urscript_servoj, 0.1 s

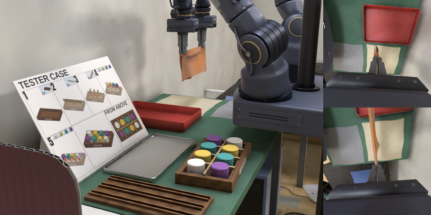R joints -24 21 -20 103 -15 59 100, 435 -206 253, 0 0 -100, 100 4 0, 3. L joints -17 40 26 92 -34 69 -30, 427 -16 253, 0 0 -100, 100 5 0, 3. Torso joints 574. Base. Camera -257 1310 472, 49 -83 -28, -86 -50 -2
servoj([-0.4104, 0.3721, -0.3556, 1.8041, -0.2573, 1.0278, 1.7409]) # right
rq_move(249) # right
servoj([-0.3042, 0.7042, 0.4478, 1.6039, -0.5932, 1.2014, -0.5209]) # left
rq_move(249) # left
set_torso([0.574])
set_base([0.000, 0.000, 0.0000])

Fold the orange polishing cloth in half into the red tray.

servoj([-0.4090, 0.3740, -0.3559, 1.8021, -0.2573, 1.0279, 1.7399]) # right
rq_move(242) # right
servoj([-0.3049, 0.7064, 0.4470, 1.6014, -0.5939, 1.2027, -0.5215]) # left
rq_move(242) # left
